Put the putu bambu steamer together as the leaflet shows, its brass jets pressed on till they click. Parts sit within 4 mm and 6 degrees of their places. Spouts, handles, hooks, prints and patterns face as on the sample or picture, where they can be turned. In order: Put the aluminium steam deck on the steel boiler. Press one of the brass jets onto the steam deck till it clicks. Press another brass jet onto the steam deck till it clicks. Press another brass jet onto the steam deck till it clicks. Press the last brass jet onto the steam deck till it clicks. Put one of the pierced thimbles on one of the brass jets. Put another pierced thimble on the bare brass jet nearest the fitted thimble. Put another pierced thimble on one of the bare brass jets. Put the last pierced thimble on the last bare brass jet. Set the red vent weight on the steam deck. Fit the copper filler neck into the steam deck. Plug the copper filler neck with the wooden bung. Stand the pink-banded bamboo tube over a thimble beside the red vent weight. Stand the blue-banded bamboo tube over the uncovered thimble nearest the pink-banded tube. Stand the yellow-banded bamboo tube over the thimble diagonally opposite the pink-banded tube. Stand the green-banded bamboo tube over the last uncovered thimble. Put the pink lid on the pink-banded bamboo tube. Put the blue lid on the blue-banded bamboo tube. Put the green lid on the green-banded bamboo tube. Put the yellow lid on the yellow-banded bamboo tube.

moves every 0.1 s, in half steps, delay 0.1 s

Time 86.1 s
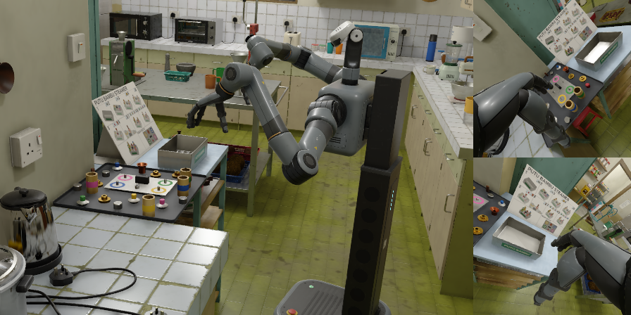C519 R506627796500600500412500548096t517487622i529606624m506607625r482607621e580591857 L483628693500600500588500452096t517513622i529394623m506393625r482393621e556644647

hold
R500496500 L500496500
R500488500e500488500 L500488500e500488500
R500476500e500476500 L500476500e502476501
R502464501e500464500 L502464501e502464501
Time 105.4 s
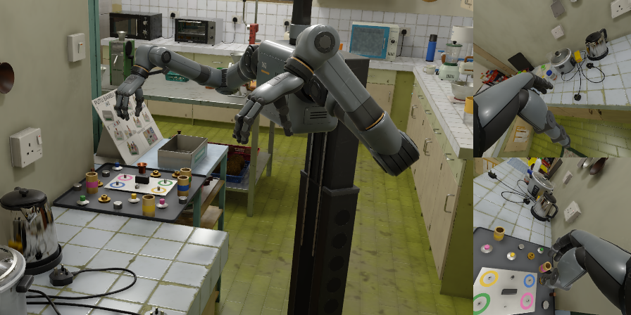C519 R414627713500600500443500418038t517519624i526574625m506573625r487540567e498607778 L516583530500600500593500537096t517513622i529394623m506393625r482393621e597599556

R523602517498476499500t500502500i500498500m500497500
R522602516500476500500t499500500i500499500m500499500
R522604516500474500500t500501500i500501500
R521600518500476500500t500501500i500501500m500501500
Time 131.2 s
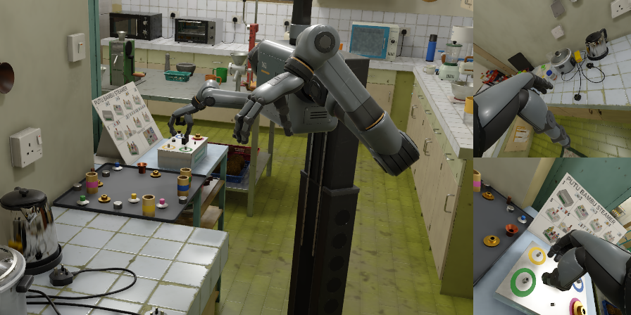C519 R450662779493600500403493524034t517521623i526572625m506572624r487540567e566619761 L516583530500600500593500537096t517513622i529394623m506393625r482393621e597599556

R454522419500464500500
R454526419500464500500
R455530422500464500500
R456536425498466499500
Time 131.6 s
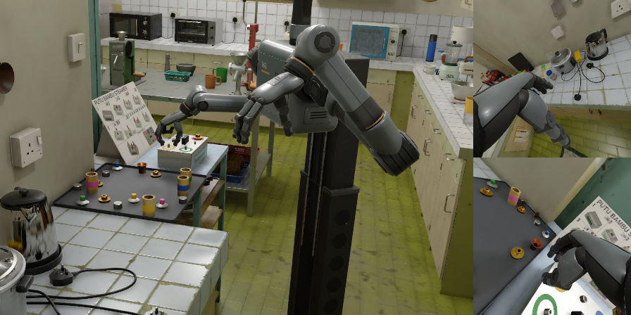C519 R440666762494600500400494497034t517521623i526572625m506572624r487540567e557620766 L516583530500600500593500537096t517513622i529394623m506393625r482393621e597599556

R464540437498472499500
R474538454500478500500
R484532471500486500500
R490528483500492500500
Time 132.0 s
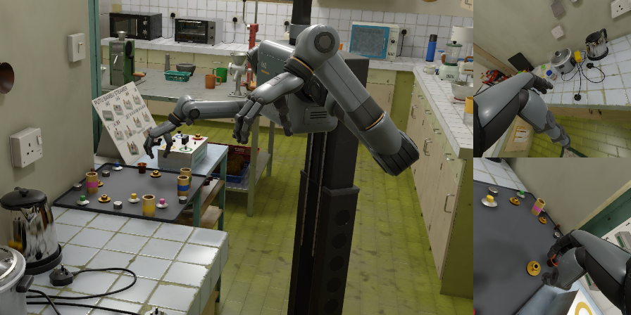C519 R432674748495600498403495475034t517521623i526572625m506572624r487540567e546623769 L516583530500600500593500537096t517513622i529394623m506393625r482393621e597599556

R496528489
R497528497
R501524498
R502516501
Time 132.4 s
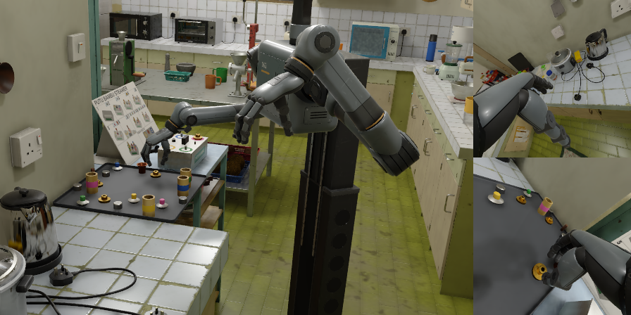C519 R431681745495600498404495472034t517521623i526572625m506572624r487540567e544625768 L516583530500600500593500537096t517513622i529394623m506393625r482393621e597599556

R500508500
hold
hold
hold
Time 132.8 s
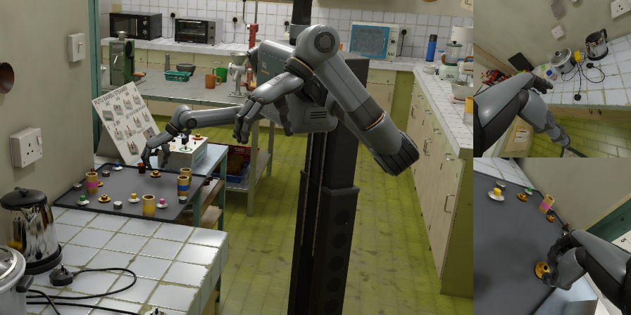C519 R431683745495600498404495472034t517521623i526572625m506572624r487540567e544625767 L516583530500600500593500537096t517513622i529394623m506393625r482393621e597599556

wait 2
R500514500
R501526498
R501526498
R498518499
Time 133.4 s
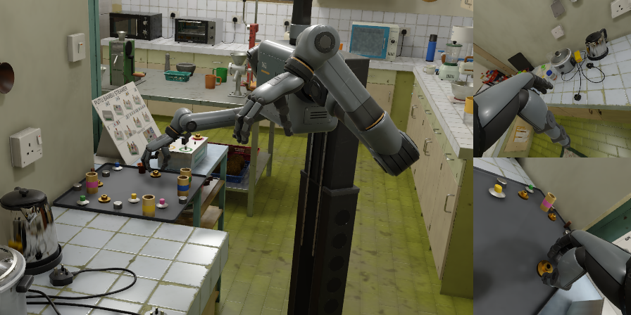C519 R431686745495600498404495472034t517521623i526572625m506572624r487540567e543626766 L516583530500600500593500537096t517513622i529394623m506393625r482393621e597599556

R498508499
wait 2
Rt500502501i500497500m500498501
Rt500504501i499495500m500496501
Ri499495500m500495500
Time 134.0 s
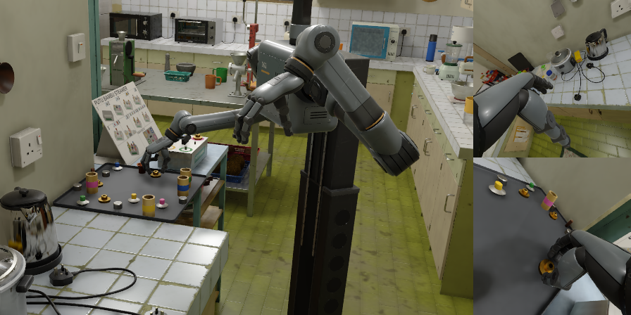C519 R431688745495600498404495472033t517522623i526571625m506572624r487540567e543627765 L516583530500600500593500537096t517513622i529394623m506393625r482393621e597599556

Rt500505500i499494500m500494500
Rt500505500i499494500m500494500
Rt500505500i499494500m500495500
Rt500505500i499494500m500494500
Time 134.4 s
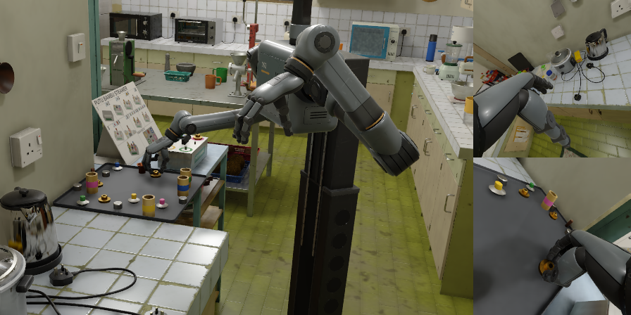C519 R431688745495600498404495472021t517527624i525564625m506565625r487540567e543627765 L516583530500600500593500537096t517513622i529394623m506393625r482393621e597599556

Rt500505500i499494500m500494500
Rt500501500i500499500m500494500
Rt500508497i500495498m500497498
Rt502522492i499490496m500492495r500500497
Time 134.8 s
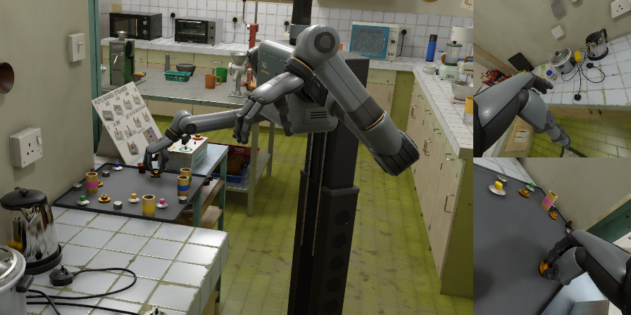C519 R430688745495600498404495472014t517529625i525560626m506560626r487540567e543627765 L516583530500600500593500537096t517513622i529394623m506393625r482393621e597599556

Rt504533487i499484494m500487493
R500496500m500486493r500500497
R500480500i499484494r500500497
R501458503t504530487m500485492r500500497
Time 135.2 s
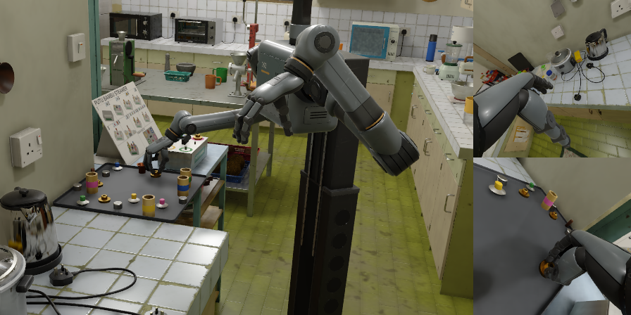C519 R431688745495600498404495472011t517532623i525559625m506560625r487540564e543627765 L516583530500600500593500537096t517513622i529394623m506393625r482393621e597599556

R503436514500504500500i499484493r500500497
R507422529500506500500t505532485i499483492m500484491r500500497
R515424552500510500500t505533485
R520434574500514500500r500501497
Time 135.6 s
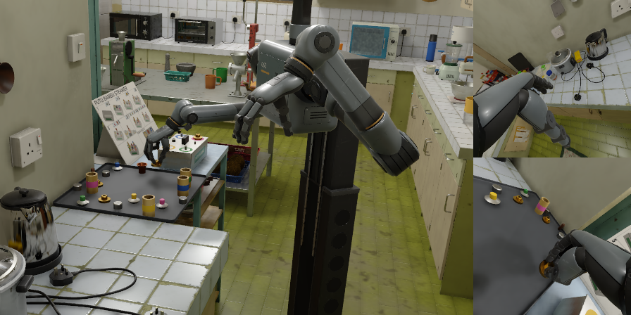C519 R431676748495600498404495474010t517533623i525558625m506560624r487541560e545623769 L516583530500600500593500537096t517513622i529394623m506393625r482393621e597599556

R524446586500518500500
R526456592500520500500
R527462594500520500500i499483493r500501499
R526466596500520500500
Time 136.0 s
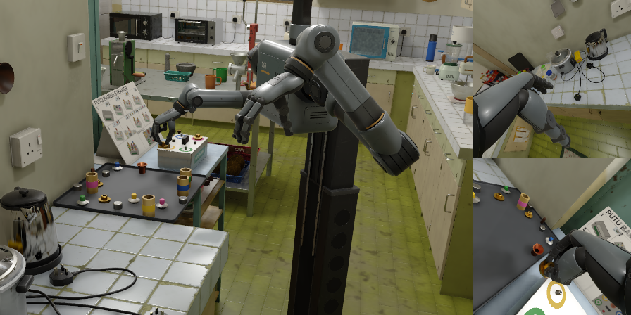C519 R436663766494600499401494487010t517533623i525558624m506560624r487541558e552616773 L516583530500600500593500537096t517513622i529394623m506393625r482393621e597599556

R526472596500520500500
R529478600501520498500
R528484601501520498500
R529488600500520500500
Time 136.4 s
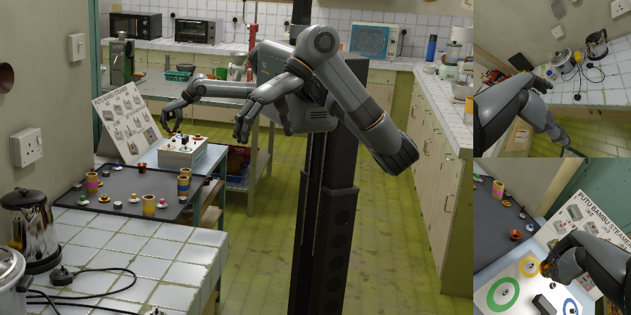C519 R442657787495600499400495502010t517533623i525558624m506560624r487542557e557610775 L516583530500600500593500537096t517513622i529394623m506393625r482393621e597599556

R528496597500520500500
R526506592501520498500
R520514574500516500500
R514520549502510501500
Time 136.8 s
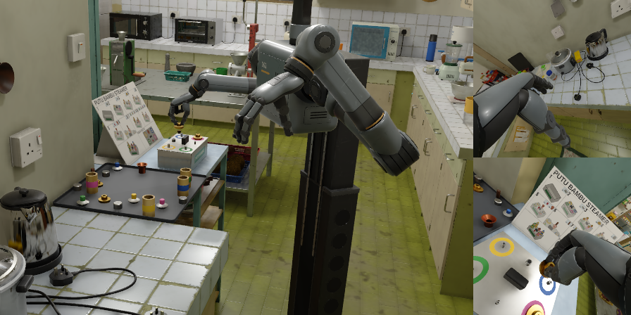C519 R448656808495600500402495517010t517533623i525558624m506560624r487542557e559608776 L516583530500600500593500537096t517513622i529394623m506393625r482393621e597599556

R510524528503506499500
R504522515
R502516505500502500500
R499510502
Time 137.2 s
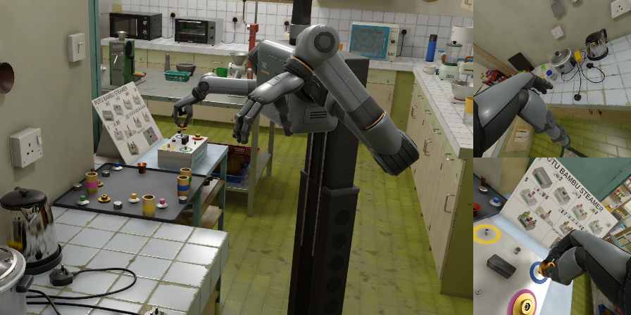C519 R450661816495600500402495522010t517533623i525558624m506560624r487542557e558609775 L516583530500600500593500537096t517513622i529394623m506393625r482393621e597599556

R500504500
hold
hold
hold
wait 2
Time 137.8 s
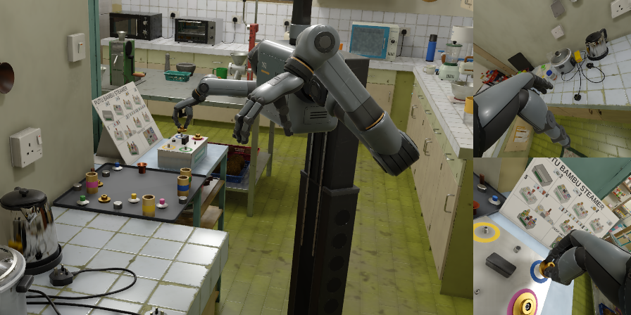C519 R450662816495600500403495522010t517533623i525558624m506560624r487542557e557609775 L516583530500600500593500537096t517513622i529394623m506393625r482393621e597599556

hold
R500502500
R499506497
R497510497499500502500
R499510497
R501510498
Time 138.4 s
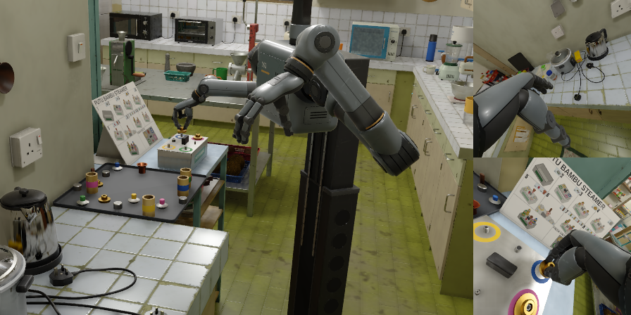C519 R450664816495600500403495522010t517533623i525558624m506560624r487542557e557610775 L516583530500600500593500537096t517513622i529394623m506393625r482393621e597599556

R500510500
R500510500
R500510500
R500512500
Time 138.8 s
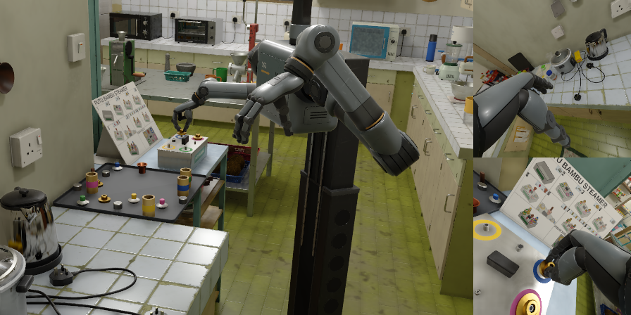C519 R450666816494600500403495522010t517533623i525558624m506560624r487542557e557611774 L516583530500600500593500537096t517513622i529394623m506393625r482393621e597599556

R500512500
R501510498
R500510500
R500510500
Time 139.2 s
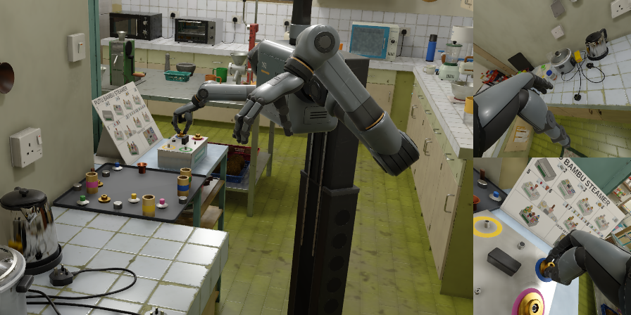C519 R450669816494600500403495522010t517533623i525558624m506560624r487542557e557612774 L516583530500600500593500537096t517513622i529394623m506393625r482393621e597599556

R502514501
R502516501
hold
hold
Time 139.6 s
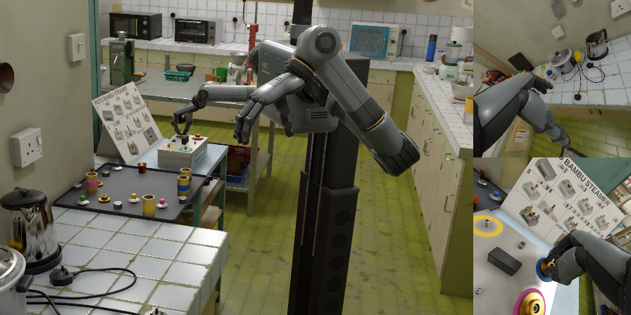C519 R450669816494600500403494522010t516533623i525558624m506560624r487542557e556612773 L516583529500600500593500537096t517513622i529394623m506393625r482393621e597599556

R502522501
R502526501
R502532501
R501536503
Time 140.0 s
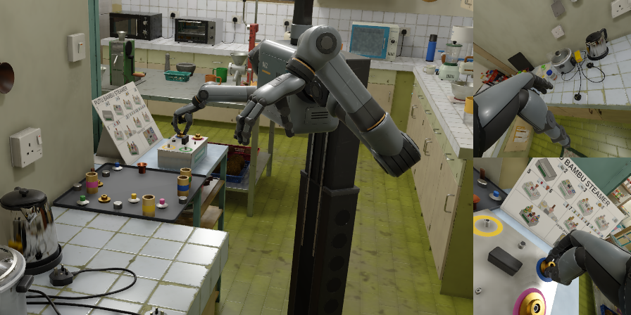C519 R450669815493600501403493522010t516533623i525558624m506560624r487542557e556613773 L516583529500600500593500537096t517513622i529394623m506393625r482393621e597599556

R501538503
R500540504
hold
hold
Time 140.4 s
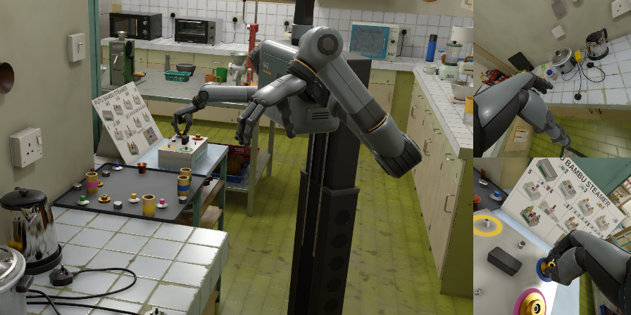C519 R450669815493600501403493522010t517533623i525558624m506560623r487542557e556613773 L517584528500600500593500537096t517513622i529394623m506393625r482393621e597599556

R501532507
R501522509
R498514510
R499510508
R499506506
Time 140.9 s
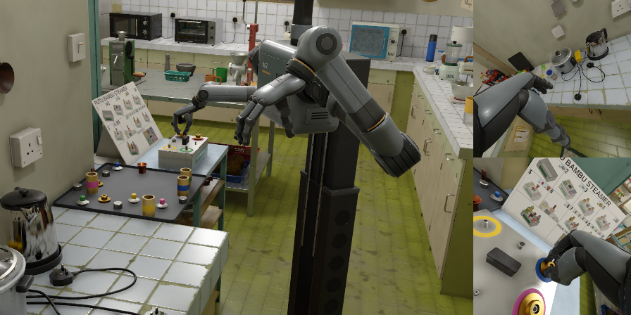C519 R450669815494600500403494522010t517532623i525558624m506560623r487542557e556612773 L516583529500600500593500537096t517513622i529394623m506393625r482393621e597599556

R499502506
R499500506
R500500504
R500500504
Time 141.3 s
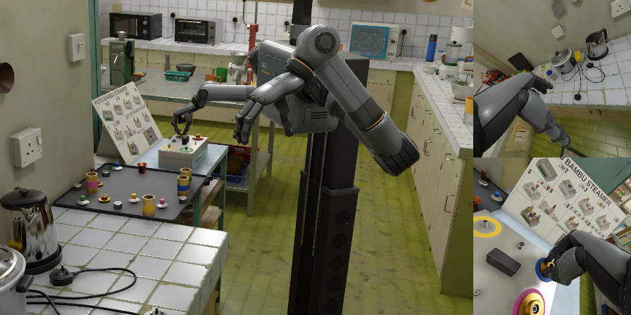C519 R450669815495600500403495522010t517533623i525558624m506560624r487542557e556612774 L516583530500600500593500537096t517513622i529394623m506393625r482393621e597599556

hold
hold
R500512504
R500522504
R502530505
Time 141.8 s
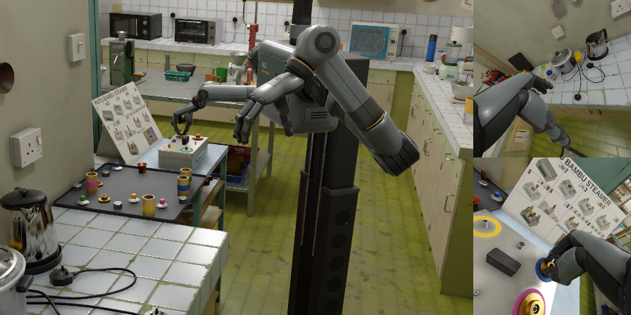C519 R450669815494600500403494522010t517532623i525558624m506560623r487542557e556612773 L516583529500600500593500537096t517513622i529394623m506393625r482393621e597599556

R501538507
R501542507
R501546509
R501546509
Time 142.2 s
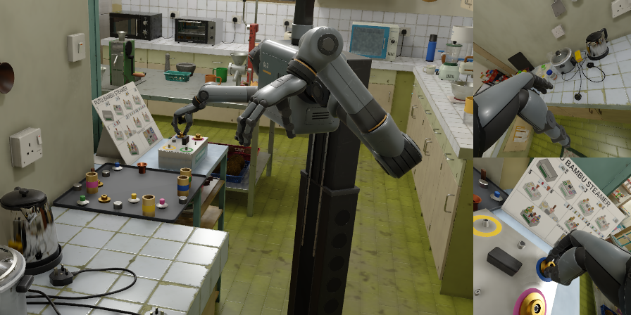C519 R450670815493600501403493522010t517533623i525558624m506560623r487542557e556613773 L517584528500600500593500537096t517513622i529394623m506393625r482393621e597599556

hold
R501536509
R501526509
R501516509
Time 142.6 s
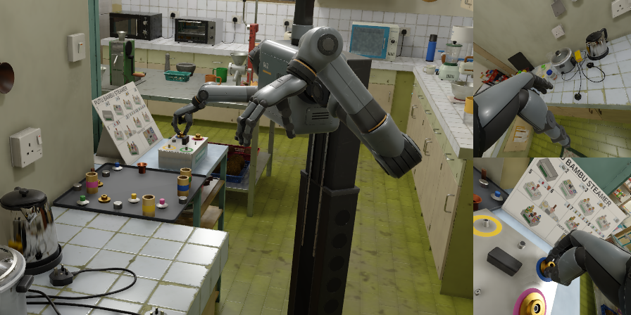C519 R450670815494600500403494522010t517533623i525558624m506560623r487542557e556613774 L517584529500600500593500537096t517513622i529394623m506393625r482393621e597599556

R501508509
R501504507
R499500506
R499498506
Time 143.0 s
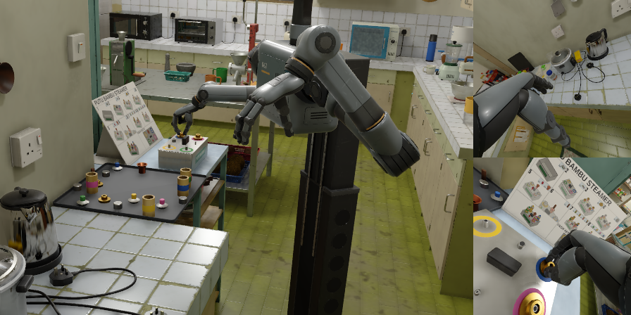C519 R450669815495600500403495522010t517533623i525558624m506560623r487542557e556612774 L516583529500600500593500537096t517513622i529394623m506393625r482393621e597599556

R499498506
hold
hold
R499500502500500500500
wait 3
R500500500
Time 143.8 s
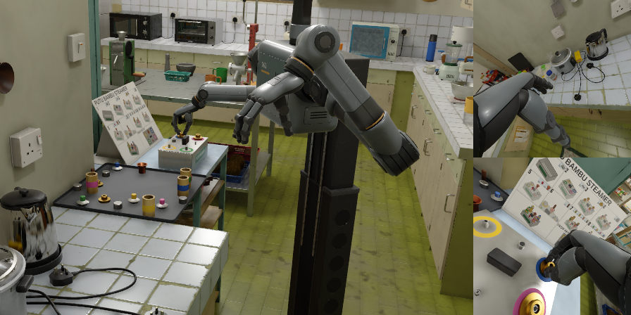C519 R450669815495600499403495522010t517533623i525558624m506560624r487542557e557612773 L516583530500600500593500537096t517513622i529394623m506393625r482393621e597599556

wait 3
R501500503t503524491i499488495m500489495
R500500504t501507498i500496499m500496499
R499500506t500499500i500501500m500501500
R499500506t500499500i500501500
Rt500499500i500502500m500502500
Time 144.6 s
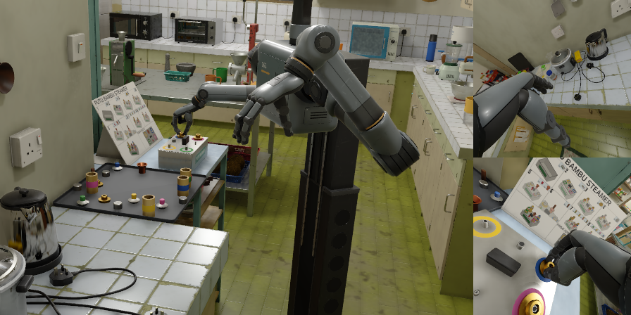C519 R450669815495600499403495522014t517530624i525560625m506561624r487542557e556612774 L516583530500600500593500537096t517513622i529394623m506393625r482393621e597599556

Rt500499500i500502500m500503500
Rt499495499i501507500m500507500r500499502
Rt499491499i501512499m500510500r500499505
Rt499491500i501510500r500498506
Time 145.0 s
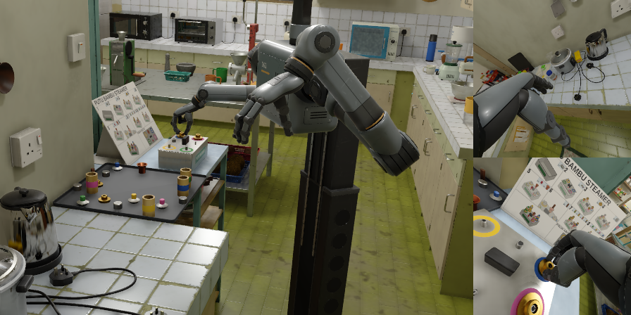C519 R450669816495600499403495522022t517527623i525564625m506566624r487542558e556612774 L516583530500600500593500537096t517513622i529394623m506393625r482393621e597599556

Rt499495500r500499506
Rt500499500r500499505
Rt500501500
R499496497r500500502
